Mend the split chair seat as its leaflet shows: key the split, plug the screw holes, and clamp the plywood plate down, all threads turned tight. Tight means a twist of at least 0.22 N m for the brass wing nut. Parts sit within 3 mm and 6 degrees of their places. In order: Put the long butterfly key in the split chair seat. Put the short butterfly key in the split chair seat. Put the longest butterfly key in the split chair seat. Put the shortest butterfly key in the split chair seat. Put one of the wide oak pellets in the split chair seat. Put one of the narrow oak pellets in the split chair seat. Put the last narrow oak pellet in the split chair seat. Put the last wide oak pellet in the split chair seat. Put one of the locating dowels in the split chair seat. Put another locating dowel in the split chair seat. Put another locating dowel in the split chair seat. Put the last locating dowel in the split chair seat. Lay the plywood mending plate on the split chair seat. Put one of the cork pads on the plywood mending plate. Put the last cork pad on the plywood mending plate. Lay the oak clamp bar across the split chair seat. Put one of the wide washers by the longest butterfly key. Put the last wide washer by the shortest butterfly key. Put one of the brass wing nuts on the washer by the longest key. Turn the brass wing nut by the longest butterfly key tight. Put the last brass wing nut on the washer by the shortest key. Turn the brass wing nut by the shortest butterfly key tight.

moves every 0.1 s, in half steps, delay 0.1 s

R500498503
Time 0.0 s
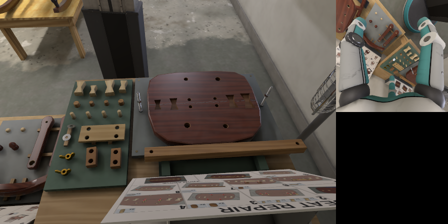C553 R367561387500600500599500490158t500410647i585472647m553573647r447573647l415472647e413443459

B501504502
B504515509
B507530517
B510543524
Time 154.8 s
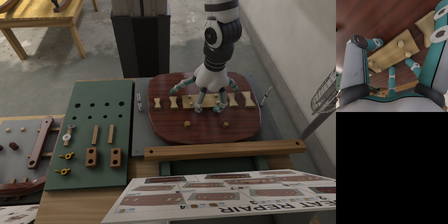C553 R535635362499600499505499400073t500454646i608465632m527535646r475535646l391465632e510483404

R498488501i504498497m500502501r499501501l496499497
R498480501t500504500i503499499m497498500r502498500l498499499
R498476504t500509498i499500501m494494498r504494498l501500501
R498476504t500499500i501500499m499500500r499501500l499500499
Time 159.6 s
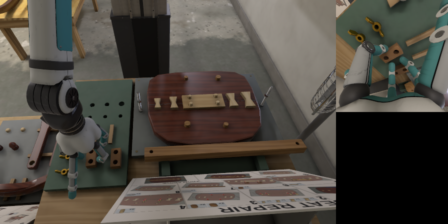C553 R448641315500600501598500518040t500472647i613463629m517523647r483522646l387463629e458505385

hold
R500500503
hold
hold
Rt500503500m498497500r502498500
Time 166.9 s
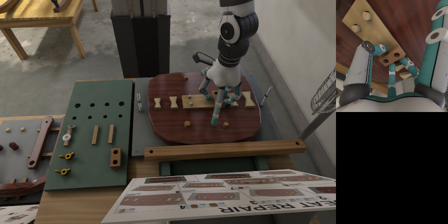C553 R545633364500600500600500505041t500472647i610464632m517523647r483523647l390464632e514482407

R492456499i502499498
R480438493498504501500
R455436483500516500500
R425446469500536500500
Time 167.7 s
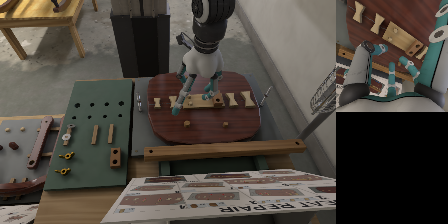C553 R524616355500600500592500461041t500472647i613463629m517523647r484523647l387464629e500470409

R435492473500572500500
R439494475500572500500
R442494478500572500500
R442496478498570501500
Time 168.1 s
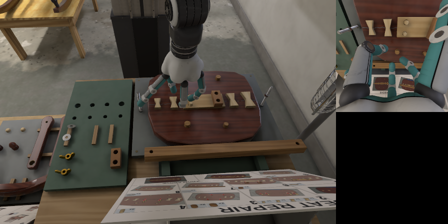C553 R510614348500600500558500419041t500472647i613463629m517523647r484523647l387464629e492469407

R445498479498570501500
R446498478500572500500
R446498478500572500500
R446498478500572500500
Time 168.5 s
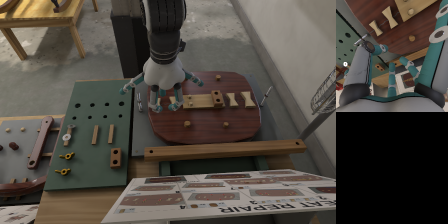C553 R499614343500600500508500400041t500472647i613463629m517523647r484523647l387464629e486470404

R445500479500572500500
R445500479500570500500
R442502478500570500500
R441504477498572501500
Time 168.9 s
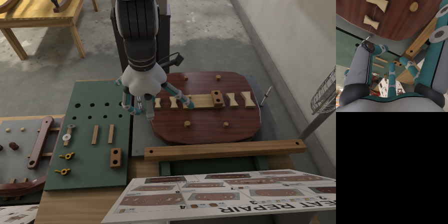C553 R487614338500600500456500410041t500472647i613463629m517523647r484523647l387464629e480472402

R439504475498572501500
R435508473500572500500
R429514471499570498500
R422520468497568500500
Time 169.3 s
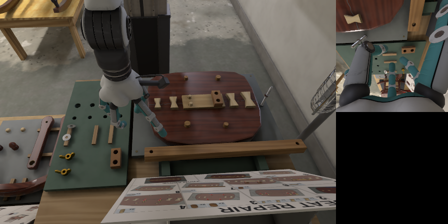C553 R474616332500600500416500446041t500472647i613463629m517523647r484523647l387464629e473475398

R423530470498560501500
R431546474500546500500
R454554474500530500500
R485552473498514501500
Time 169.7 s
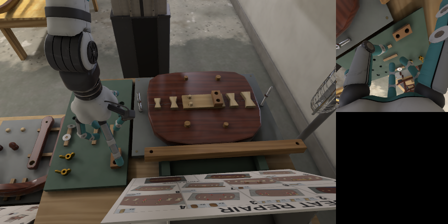C553 R458625325500600500401500484041t500472647i613463629m517523647r484523647l387464629e465484393

R510542470498504501500
R527532465
R531524465
R524518472
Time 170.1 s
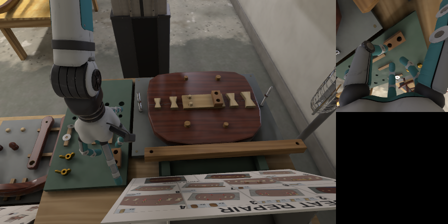C553 R461634318500600500401500488041t500472647i613463629m517523647r484523647l387464629e465495388

R514510485
R504502495
hold
hold
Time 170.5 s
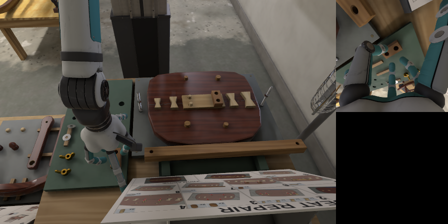C553 R464636314500600500401500488041t500472647i613463629m517523647r484523647l387464629e467500386

R500508503500502500500
R501518502
R501526502500502500500
R498524501
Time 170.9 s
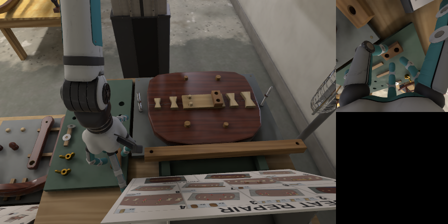C553 R464639314500600500401500489041t500471647i613463629m517523647r484523647l387464629e467502385

R498520501
R500514503
hold
hold
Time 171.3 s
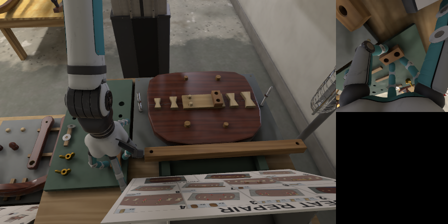C553 R464643314500600500401500489041t500472647i613463629m517523647r484523647l387464629e467505384

hold
Rt500503500m498497500r502497500
Rt500505500m497496500r503496500
Rt500505500m497496500r503495500
Rt500505500m497496500r503495500
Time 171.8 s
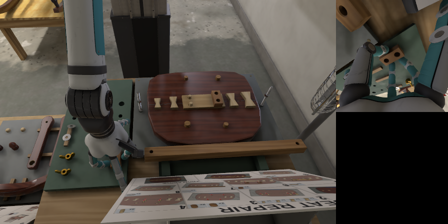C553 R464643314500600500401500489034t500475647i613463629m515520647r486521647l387464629e467505384

Rt500505500m497496500r503495500
Rt500500499m498498500r500499500
Rt500504498i499500501m498497498r503496498l501500501
Rt500509496i495502504m496494496r505493496l505502505
Rt500512494i494502505m495492495r506491494l506502505
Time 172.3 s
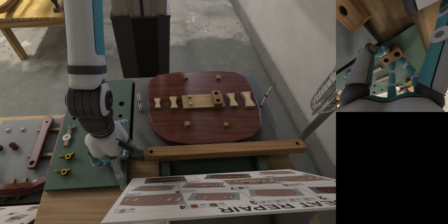C553 R464643314500600500401500489029t500477647i613463629m512518647r487518647l387464629e467505384

Ri494502505m496493496l506502505
Rt500512494i494502505m496492496l506502505
Ri494502505r504491496l506502505
Rt500511495i494502504l506502505
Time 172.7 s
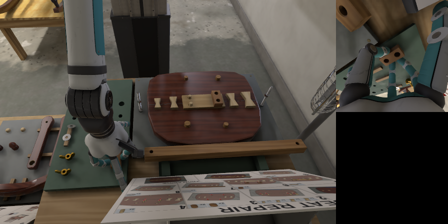C553 R464643314500600500401500489026t500478646i605466635m512517646r489517646l394466635e467505384

Ri494502504m497492496
R498490501i494502504
R497474502i493502504
R490458513i493502504r503491496
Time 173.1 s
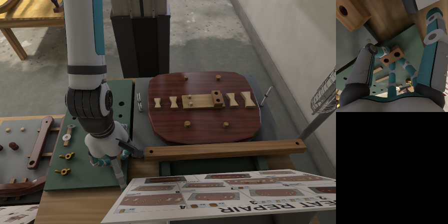C553 R464642314500600500401500489026t500478646i598468640m512517646r489517646l400468640e467505384

R479452528i494502503
R468454541
R464456546i497501501
R479450543
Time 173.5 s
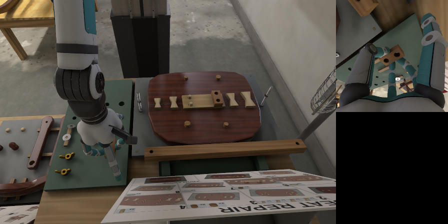C553 R460633319500600500401500489026t500478646i591470644m512517646r488517646l400468640e465495388

R505436534500502500500
R541432535
R576438546m498492497r503490496
R600452558
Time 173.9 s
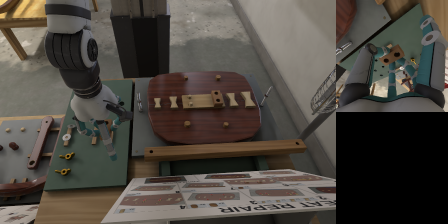C553 R461621327500600499401500490026t500478646i589471645m512517646r488517646l400468640e466481395

R609468564502502499500
R612484567502504499500
R613494568
R613502568500502500500
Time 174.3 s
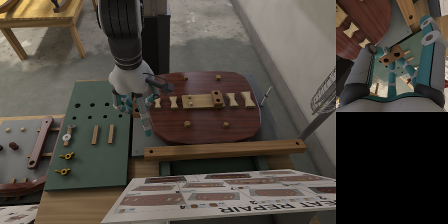C553 R484614340500600499400500491026t500478647i589471645m512517646r488517647l400468640e478470403

R610510568502502499500
R604518563502502499500
R592528557t500512494m499492496r502490495
R570536545
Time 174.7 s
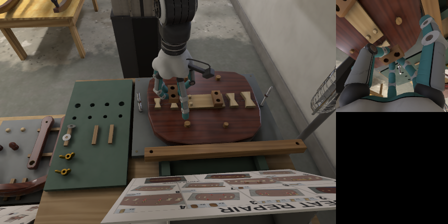C553 R508616355499600500400499493026t500478647i589471645m512517646r488517647l400468640e491468408

R548544532502502499500
R530542520
R514534512
R504520505499500498500
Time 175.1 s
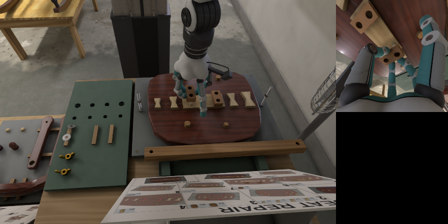C553 R521625362499600501400499494026t500478647i589471645m512517646r488517646l400468640e500473407

R500508503
hold
hold
Rm500492498r501490496
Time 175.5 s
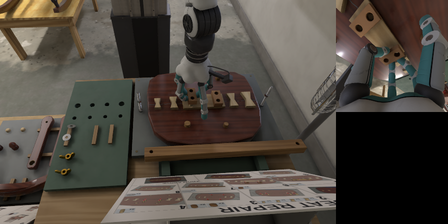C553 R521628363499600500400499494026t500478647i589471645m512517646r488517646l400468640e501475405

hold
hold
R496498501
hold
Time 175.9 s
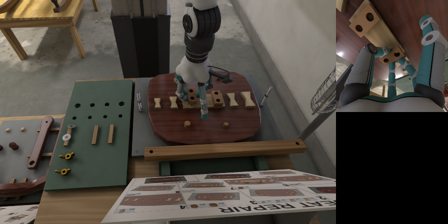C553 R521628362499600500400499494026t500478647i589471645m512517646r488517646l400468640e501475405

hold
hold
R497498502499500498500
R494502502498500497500
R494506502
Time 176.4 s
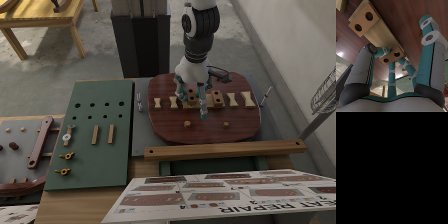C553 R521628362500600500400500494026t500478647i589471645m512517646r488517646l400468640e501475405

R495508504
R497510502
R498510501
R498510501
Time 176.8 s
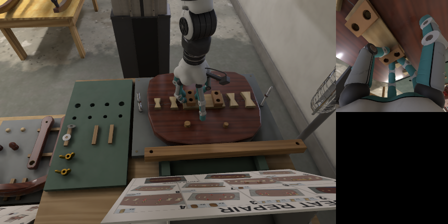C553 R520631362501600499400501494026t500478647i589471645m512517646r488516646l400468640e501476404

R498508501
R498506501
hold
R498500504
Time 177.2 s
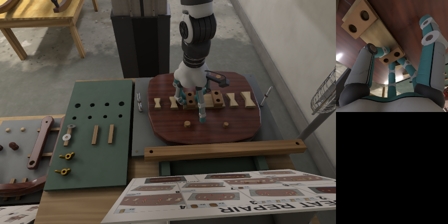C553 R521632362501600499400501494026t500478647i589471645m512517646r488517646l400468640e501478403

hold
Rt500513494r500490496
hold
Rt500509496m500494498r501493498
Rt500503499m500498499r500498499
Rt500499500m501500500r500501500
Rm501500500
Rt500499500m501501500r499500500
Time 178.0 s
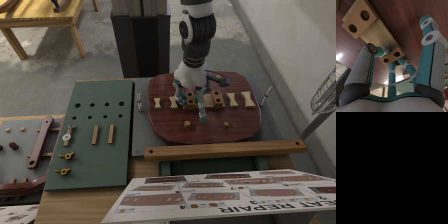C553 R521632362501600499400501494029t500476647i589471645m513518647r488518647l400468640e501478403

Rr498500500
Rt500497500i502500499m503503500r497503500l499500499
Rt500495499i510497495m504505500r495506500l495498496
Ri516495491m503504500r496505500
Rt500499500r498502500l488496491
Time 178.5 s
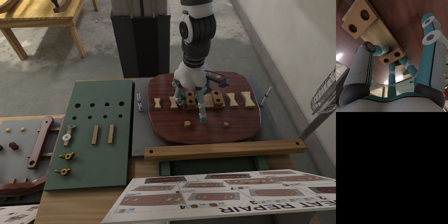C553 R521633363501600499400501494038t500472647i595469642m516521647r484522647l400468640e501478403

Ri512496491
Ri509497493l494498495
Ri507498494l496499497
R498492501l496499496
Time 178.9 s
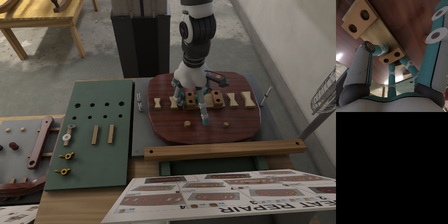C553 R521633363501600499400501494040t500472647i610464632m517523647r483523647l392465634e501478403

R498486501
R497478502l497499497
R497476502
R498478501
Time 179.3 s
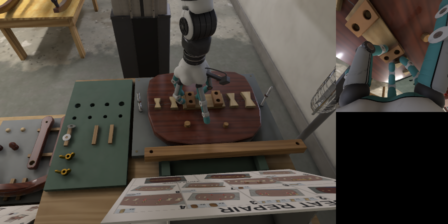C553 R521629363501600499400501494040t500472647i612464630m517523647r483523647l388464630e501476404

R498484501
hold
hold
hold
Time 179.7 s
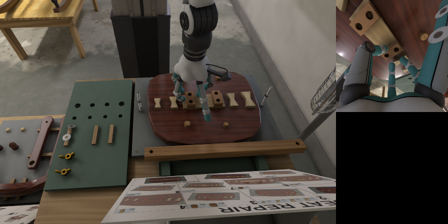C553 R521627362501600499400501494040t500472647i612464629m517523647r483523647l388464629e500474406

hold
R502484496500498500500t500503500m498498500r501498500
R508470484500494500500t500505500m497496500r503496500
R520468463500482500500t500505500m497496500r503496500
R530472446500464503500t500505500m497496500r503496500
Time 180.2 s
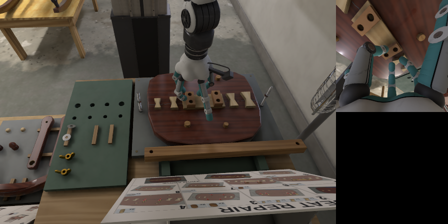C553 R522624361501600499400500492036t500475647i612464629m515521647r484521647l388464629e500473407

R535482439499448506500t500501499m499499499r501499499
R534488442498436507500t500505498i499500501m497496498r503497498l502500501
R530492446496430505500t500502500i500500499m499499500r501499500l500499500
R528496450496430505500t500501500i500499500l499500499
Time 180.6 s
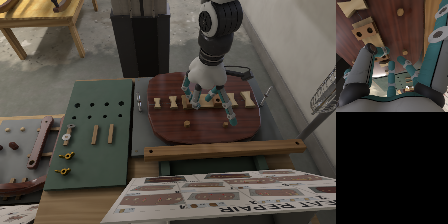C553 R529620348497600498410497457027t500479646i612464630m513518646r487518646l388464630e503476405

R527498453495430504500t500504499i498501502m498497499r502497499l502501502
R527500453495430504500t500500501i501500500m500499500r500500501l501500500
R527502453492430503500t500501500m499499500r501499500l498499498
R528506450492430503500t500498501m500501501r500500501l498499498
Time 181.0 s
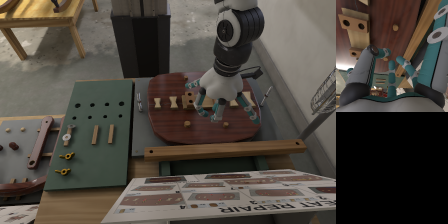C553 R535620337496600494444493417021t500482646i612464630m511515646r488516646l392465633e506482402

R526510451494436502500l497499498
R526516454496444501500l496499496
R522526459494456499500t500499500
R516534468494468499500
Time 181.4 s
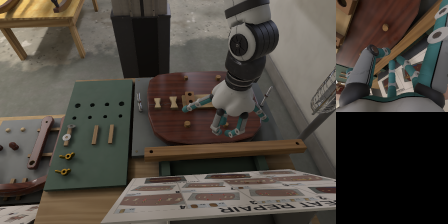C553 R542623326498599489489488401023t500481647i613464629m511516647r488516647l390464631e508490399

R509532481497482500500l499500499
R504524492499492498500
R500512500
hold
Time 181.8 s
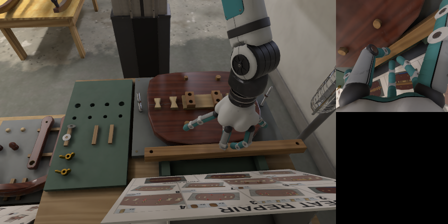C553 R545630321501599487505487401024t500480646i613464629m511516647r488516647l387463629e509498396

R497498502
hold
hold
R497502502
R496508505498500501500
